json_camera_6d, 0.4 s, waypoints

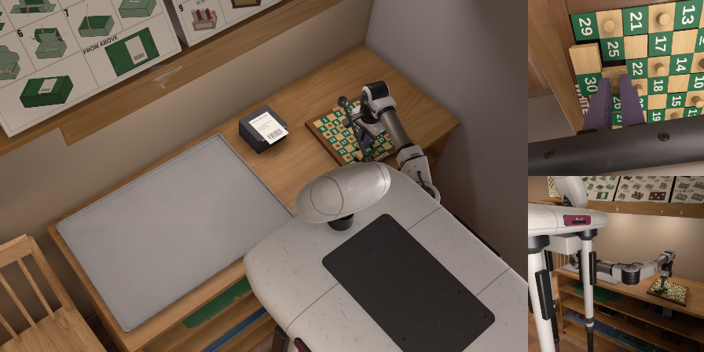R 321 -113 1946, -3 58 82, -63 -64 43, 11. Base. Camera 1593, 3 -57 -82
{"arm": {"position": [0.321, -0.113, 1.946], "rotation": [-0.772, 0.506, -0.384, -0.635, -0.640, 0.433], "gripper": 0.011}, "base": [0.000, 0.000, 0.000]}

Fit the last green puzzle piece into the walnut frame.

{"arm": {"position": [0.323, -0.100, 1.963], "rotation": [-0.773, 0.505, -0.384, -0.634, -0.640, 0.433], "gripper": 0.000}, "base": [0.000, 0.000, 0.000]}
